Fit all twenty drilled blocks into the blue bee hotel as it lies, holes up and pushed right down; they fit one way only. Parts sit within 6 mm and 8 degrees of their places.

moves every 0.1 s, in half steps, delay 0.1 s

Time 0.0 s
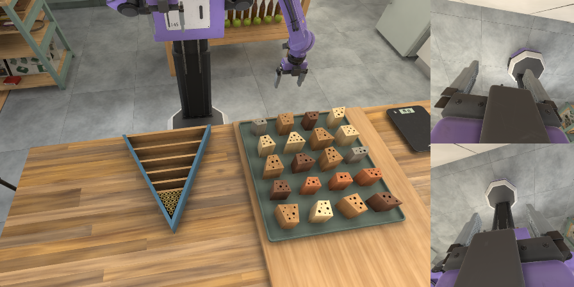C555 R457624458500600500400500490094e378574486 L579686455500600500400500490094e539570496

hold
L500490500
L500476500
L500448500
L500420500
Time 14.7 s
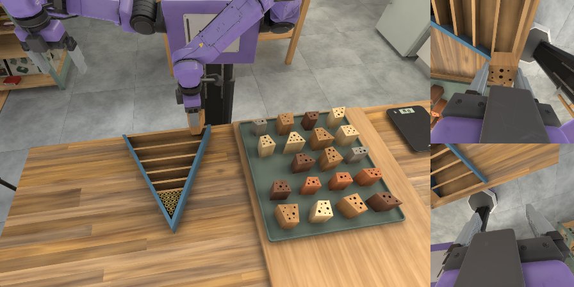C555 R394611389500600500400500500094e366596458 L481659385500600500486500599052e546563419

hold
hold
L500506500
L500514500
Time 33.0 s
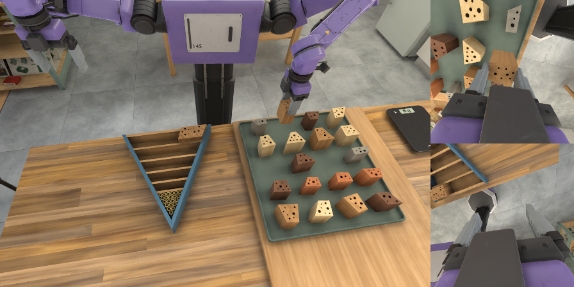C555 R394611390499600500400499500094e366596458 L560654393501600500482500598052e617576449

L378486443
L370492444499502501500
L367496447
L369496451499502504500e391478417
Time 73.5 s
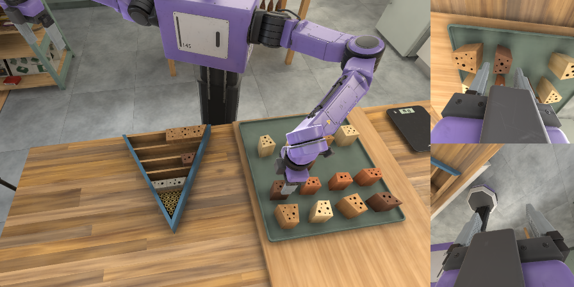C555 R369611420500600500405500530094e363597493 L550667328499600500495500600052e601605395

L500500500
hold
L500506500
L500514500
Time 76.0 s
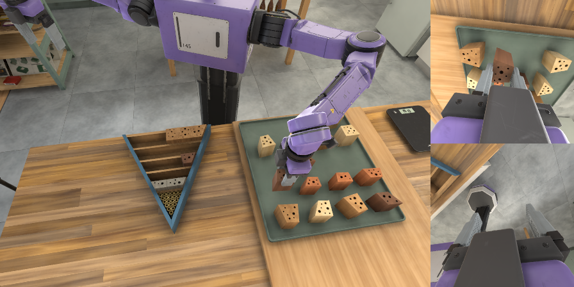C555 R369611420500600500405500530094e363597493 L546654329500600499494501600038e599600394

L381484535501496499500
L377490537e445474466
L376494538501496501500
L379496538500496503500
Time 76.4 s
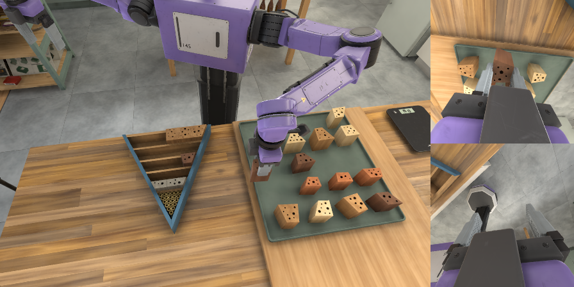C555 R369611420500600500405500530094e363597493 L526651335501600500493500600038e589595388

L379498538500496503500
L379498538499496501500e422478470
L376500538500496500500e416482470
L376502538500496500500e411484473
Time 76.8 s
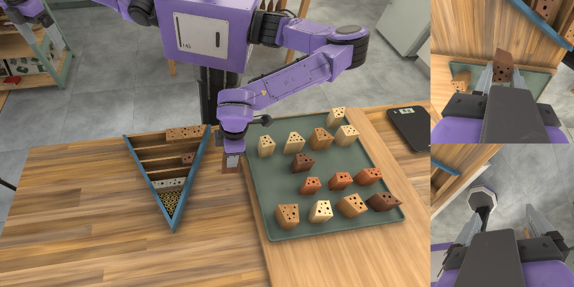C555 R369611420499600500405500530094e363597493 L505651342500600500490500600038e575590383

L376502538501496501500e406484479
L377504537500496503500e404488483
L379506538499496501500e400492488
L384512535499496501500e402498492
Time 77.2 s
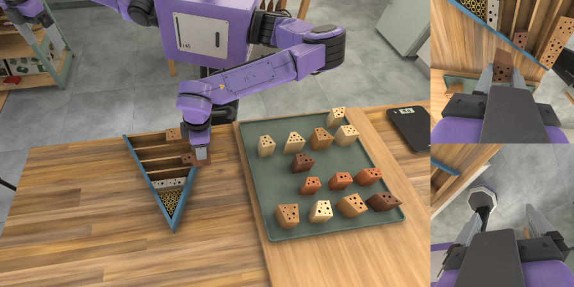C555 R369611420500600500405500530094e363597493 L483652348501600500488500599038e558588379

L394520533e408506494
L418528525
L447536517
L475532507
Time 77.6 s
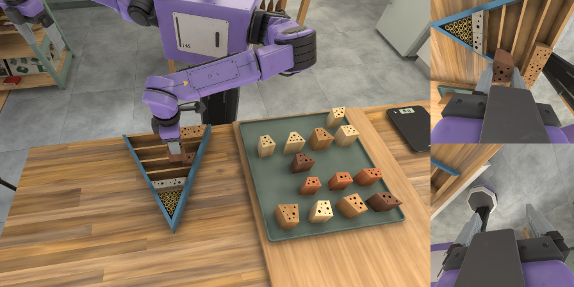C555 R369611420500600500405500530094e363597493 L465655354501600500486500599038e544589378

hold
hold
hold
L500500500500498500500
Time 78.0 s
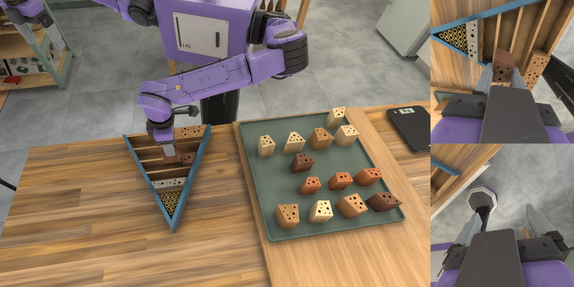C555 R369611420500600500405500530094e363597493 L464659354500600500486500599038e543590378

L500500500
hold
hold
L501506501
L501514501
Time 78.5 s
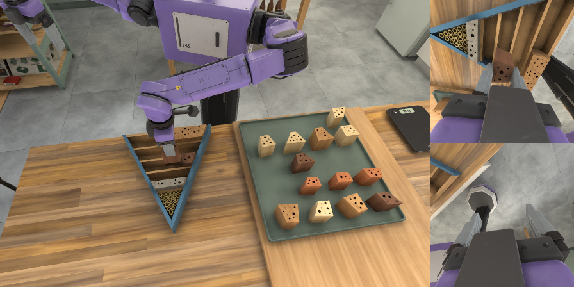C555 R369611420500600500405500530094e363597493 L464659354500600500485500599038e543590378

L501524501
L500530500
L501534499
L501536501
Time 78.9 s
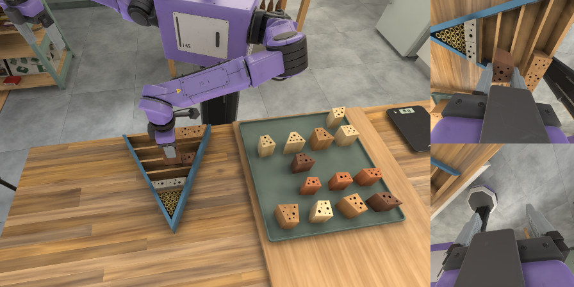C555 R369611420500600500405500530094e363597493 L464663354500600500485500599038e543592377

L501530501
L501524501e503518494
L503526500
L506530500
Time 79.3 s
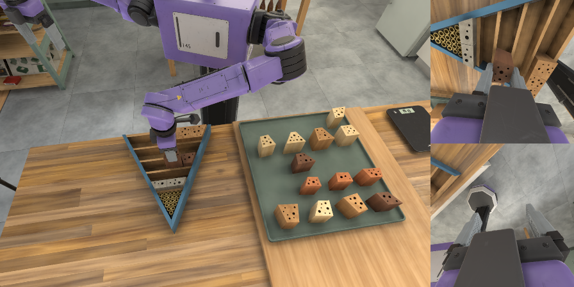C555 R369611420500600500405500530094e363597493 L464668355500600500485500599038e543595376

L507534501
L506536503
L503536503
L501532501
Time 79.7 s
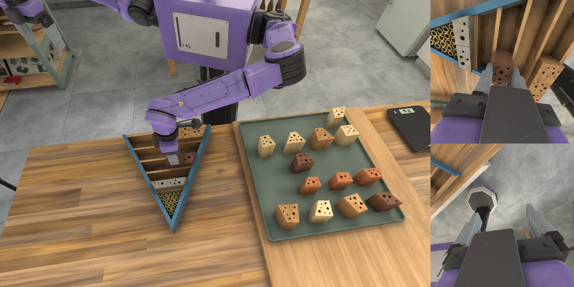C555 R369611420500600500405500530094e363597493 L465675355500600500485500599038e543597376

L500528500
L500524500
hold
L500506500
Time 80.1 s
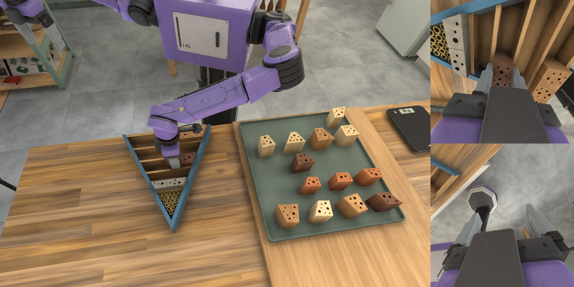C555 R369611420500600500405500530094e363597493 L465680355500600500485500599038e542599375

hold
hold
hold
L500502500500500500510
L500502500500500500507
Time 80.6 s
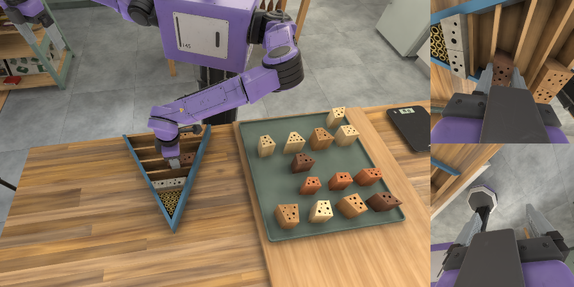C555 R369611420500600500405500530094e363597493 L465680355500600500485500599039e542599375

hold
hold
L501488501
L501468501e509488502
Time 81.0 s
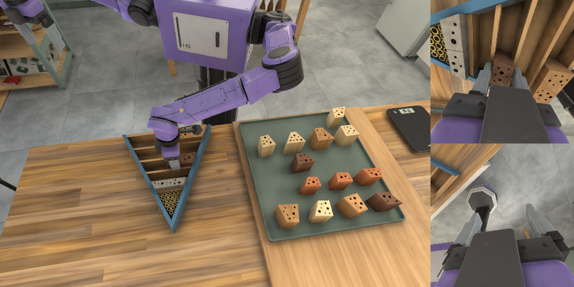C555 R369611420500600500405500530094e363597493 L465680355500600500485500599045e542599375

L511442497500492500500e517474505
L526420489500478500500e532458510
L550420481500454500507e547448513
L577440472500428500500e564450515
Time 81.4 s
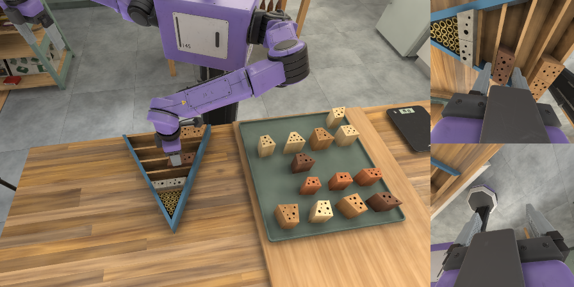C555 R369611420500600500405500530094e363597493 L468668353500600499474501596049e547593377

L598466467501408501500e576458518
L608484468501398501500e579464520
L610494471503396500500e576468523
L611496474501396499500e573472526
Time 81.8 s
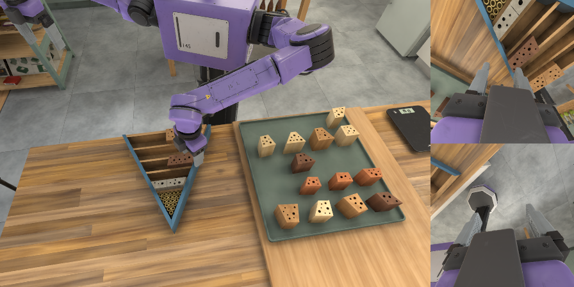C555 R369611420500600500405500530094e363597493 L486664348499600500425500567052e561586380

L611498479501396499500e574474529
L612498483501396499500e574476535
L613498489501396499500e573476539
L613498492501396499500e571480541
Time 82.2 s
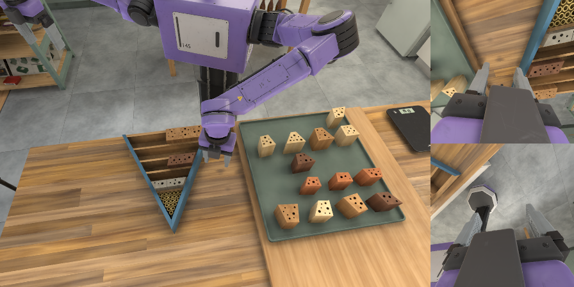C555 R369611420500600500405500530094e363597493 L503663345499600500402500518052e570583384

L613500495500396500500e570482545
L613500498500396500500e567486548
L613502503501396499500e566488552
L612502508501396499500e565492554
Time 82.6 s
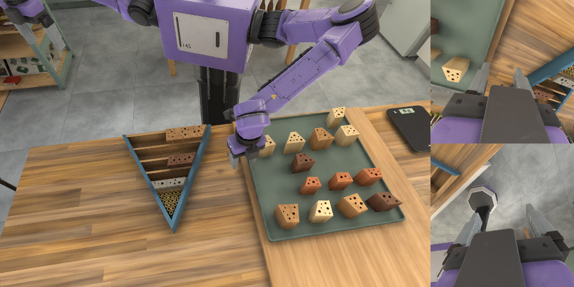C555 R369611420500600500405500530094e363597493 L525663344499600500414499449052e586579394

L612504513501396499500e562494557
L613504516501396499500e559494560
L613504519501396499500e554494563
L613504522501396499500e548492566
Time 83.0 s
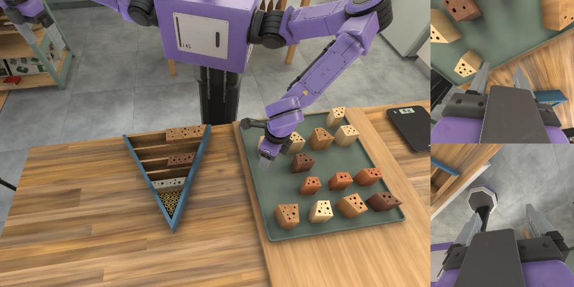C555 R369611420500600500405500530094e363597493 L542664346499600500453499412052e595579402

L597504521501412499500
L573504518501438499500e515480543
L548508522504464498500e456428525
L542506514503474497500e392382515
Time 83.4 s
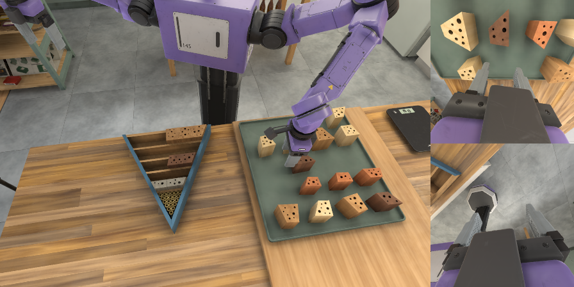C555 R369611420500600500405500530094e363597493 L558665350499600501502501400052e600574413

L541500505500476497500e389392512
L541496502497476497500e426434513
L541496505497478500500e467470516
L544506511499482499500e486484512
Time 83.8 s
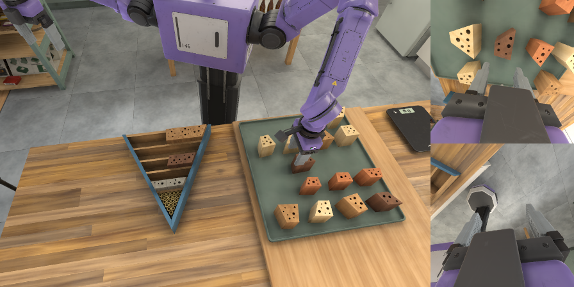C555 R368612420500600500405500530094e363597493 L565665351500600500516500401052e586560416

L547518511e492492506
L537520510e494496500
L519512506500498500500e496498499
L506504503
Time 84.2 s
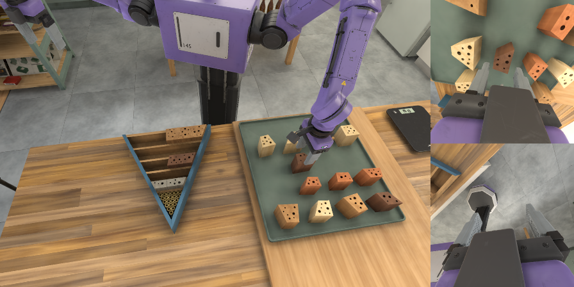C555 R369611420499600500405500530094e363597493 L572667353500600500521500402052e585559416

hold
hold
hold
hold
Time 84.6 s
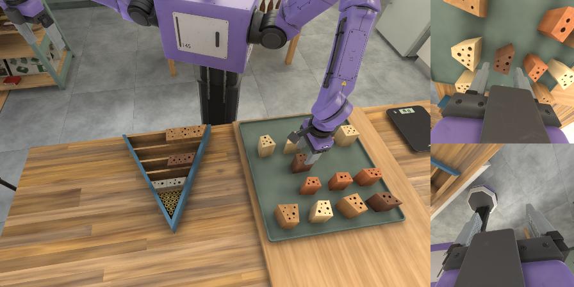C555 R369611420500600500405500530094e363597493 L572667353500600500521500402052e584559416

L500508500
L499518501e488500486
L499528501e479500478
L500532500
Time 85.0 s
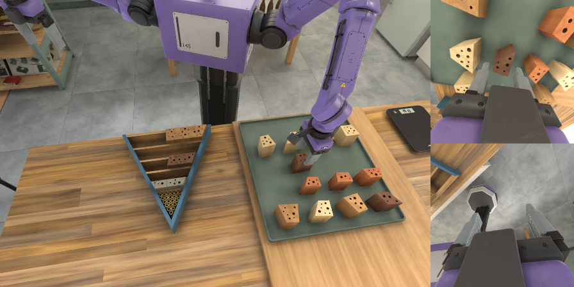C555 R369611420500600500405500530094e363597493 L571669353500600500521500402052e584559415

L500530500
L500526500
L500518500
L500510500
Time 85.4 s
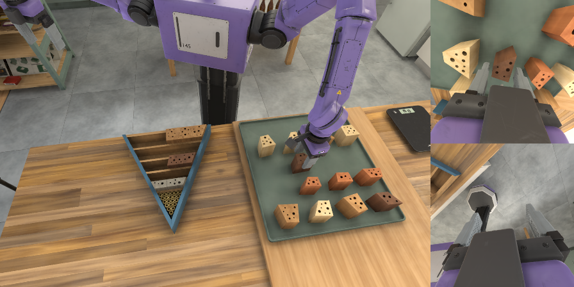C555 R369611420500600500405500530094e363597493 L571674353500600500521500402052e582560412

L500504500
L500502500500500500460
L500500500500500500460
L500500500500500500460
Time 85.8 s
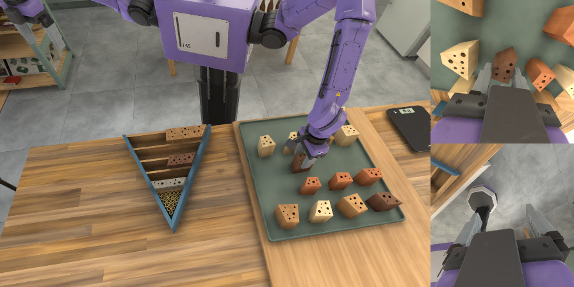C555 R369611420500600500405500530094e363597493 L571675353500600500521500402038e581560411

L500500500500500500490
L500496500500500500490
L500478500500500500490
L500456500
L500426500
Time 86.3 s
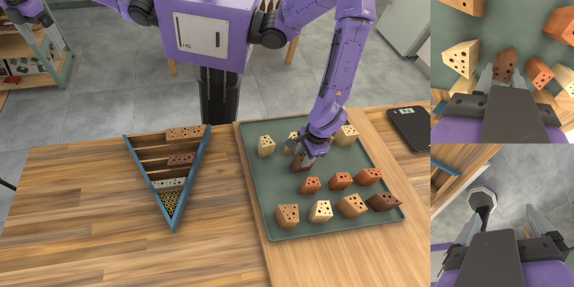C555 R369611420500600500405500530094e363597493 L571672353500600500521500402038e581559413

L496406502e454456545
L483402498500504500500e421448539
L460410493500512500500e401452526
L424438485500536500500e417472508
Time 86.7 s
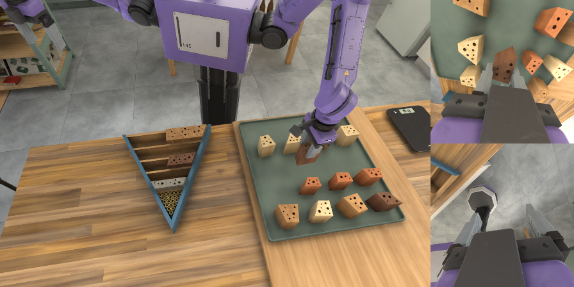C555 R369611420499600500405499530094e363597493 L569656353500600499519499402038e571551420

L397466479501562499500
L384488478503584500500
L383494480501594501500
L385496484500600503500
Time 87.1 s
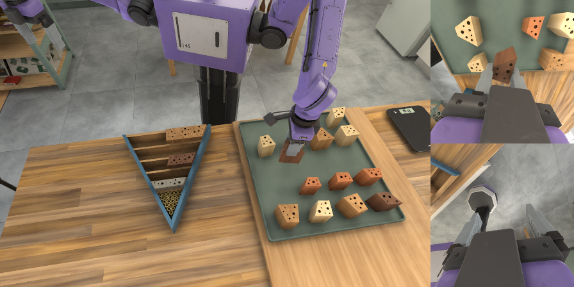C555 R369611420500600500405500530094e363597493 L550652349501600500475501403038e563550417

L383496486499602501500e508520464
L383496488499602501500e514526455
L382496490500602500500e506528452
L382496490500600503500
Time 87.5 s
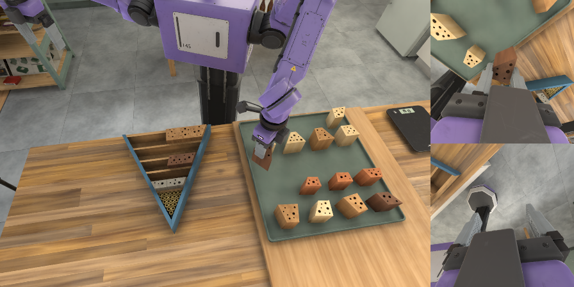C555 R369611420500600500405500530094e363597493 L530651347501600500423501436038e564554410

L382498493500600503500
L382498496500600503500
L382498498500602500500
L383500501500602500500
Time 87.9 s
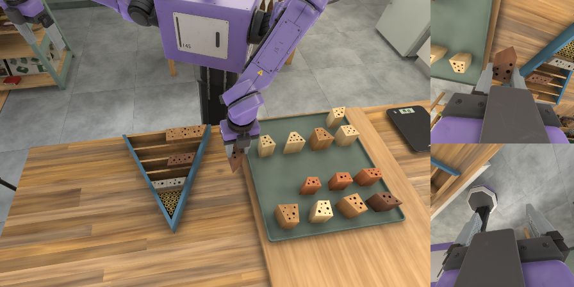C555 R369611420499600500405500530094e363597493 L509651346500600500400500492038e559559402

L383500504500602500500
L383502507500600503500
L383502510500600503500
L383504512500600503500
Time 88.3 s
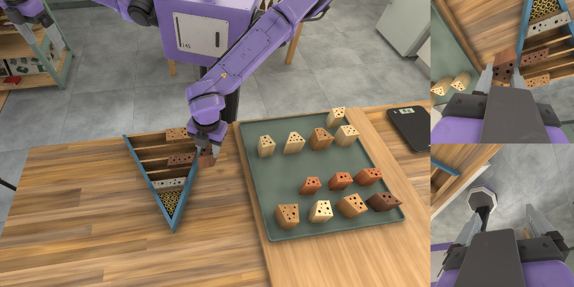C555 R369611420500600500405500530094e363597493 L489651347500600500414500551038e550565394

L383504515499602501500
L382504520499602501500e435548468
L382506522499598501500e431552472
L388514522500580500500e425552478
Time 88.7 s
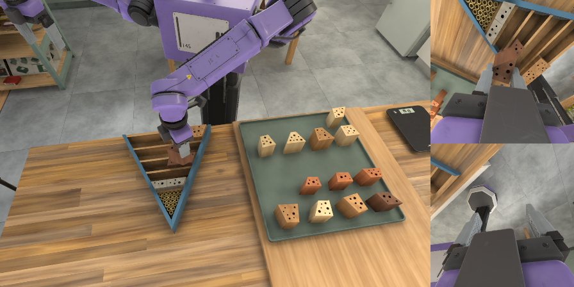C555 R369611420500600500405500530094e363597493 L468652350500600500459500591038e539573388

L398522520500558500500
L426534516499534501500
L454538512
L480530507
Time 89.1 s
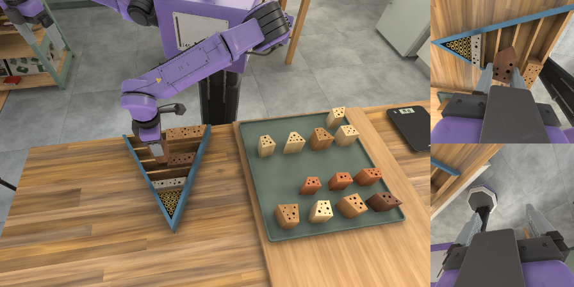C555 R368612420500600500405500530094e363597493 L454657353500600500486500599038e527580387

hold
L501504499500500500500
hold
hold
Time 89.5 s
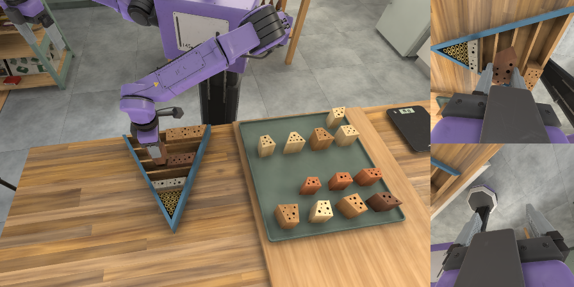C555 R369611420500600500405500530094e363597493 L453659353500600500486500599038e527581386

L499506501
L501514501
L501524501
L501530501
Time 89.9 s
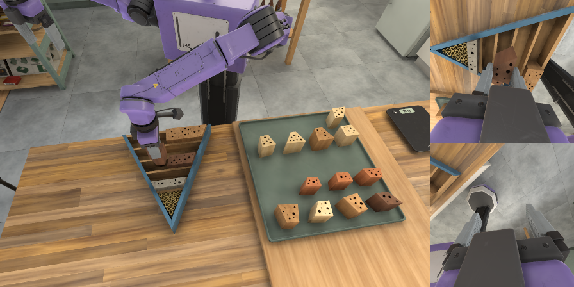C555 R369611420500600500405500530094e363597493 L453661353500600500486500599038e526581386

L500534500
L500536500
L500530500
L501526501
